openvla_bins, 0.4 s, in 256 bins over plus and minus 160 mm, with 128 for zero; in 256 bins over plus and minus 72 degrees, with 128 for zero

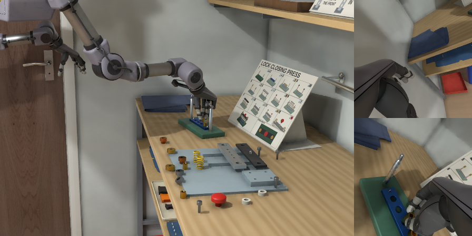R 101 -6 1995, 1 96 29, 58 -24 78, 7, tips 14 37 124, 22 60 125, 5 58 125, -12 42 56, -28 39 51. L -482 -209 2265, -1 96 27, -82 15 -55, 96, tips 15 12 123, 26 -105 124, 5 -106 125, -16 -106 122, -40 -102 103. Base. Camera 589, 1 -96 -27

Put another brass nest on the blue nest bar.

128 129 129 129 128 129 0 128 128 128 128 128 128 128 128 128 128 128 128 128 128 128 128 128 128 128 128 128 255 128 128 128 128 128 128 128 128 128 128 128 128 128 128 128 128 128 128
